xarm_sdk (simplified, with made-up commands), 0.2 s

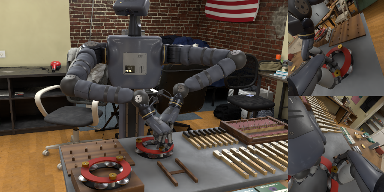R 533 93 47, 0 0 -100, 61 80 0, 17, tips 15 30 125, 24 62 125, 6 62 125, -10 43 56, -22 42 50. L 414 119 47, 1 0 -100, -74 67 0, 17, tips 16 -30 124, 24 -63 125, 6 -62 125, -10 -42 56, -22 -41 51. Base. Camera 1655 -98 584, -96 9 -27, 9 100 3
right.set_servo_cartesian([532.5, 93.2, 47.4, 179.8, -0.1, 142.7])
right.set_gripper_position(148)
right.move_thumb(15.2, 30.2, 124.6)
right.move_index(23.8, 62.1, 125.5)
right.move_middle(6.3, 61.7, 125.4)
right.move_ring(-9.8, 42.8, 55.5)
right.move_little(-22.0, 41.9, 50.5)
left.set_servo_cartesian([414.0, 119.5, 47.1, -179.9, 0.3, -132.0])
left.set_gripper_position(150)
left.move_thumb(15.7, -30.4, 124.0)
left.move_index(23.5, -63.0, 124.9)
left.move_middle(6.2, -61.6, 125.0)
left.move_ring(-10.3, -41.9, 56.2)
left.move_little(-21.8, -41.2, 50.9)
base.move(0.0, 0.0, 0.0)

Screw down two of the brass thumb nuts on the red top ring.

right.set_servo_cartesian([532.7, 93.3, 47.2, 179.8, -0.1, 144.2])
right.set_gripper_position(17)
right.move_thumb(17.2, 43.2, 120.6)
right.move_index(22.5, 55.2, 123.4)
right.move_middle(6.3, 56.7, 123.4)
right.move_ring(-9.9, 42.2, 55.8)
right.move_little(-21.6, 41.9, 50.4)
left.set_servo_cartesian([414.1, 119.4, 48.0, -179.8, -0.2, -130.5])
left.set_gripper_position(18)
left.move_thumb(15.7, -41.4, 121.1)
left.move_index(22.8, -57.6, 123.5)
left.move_middle(6.1, -55.8, 122.6)
left.move_ring(-10.5, -42.1, 56.0)
left.move_little(-21.4, -41.2, 50.8)
base.move(0.0, -0.1, 0.0)
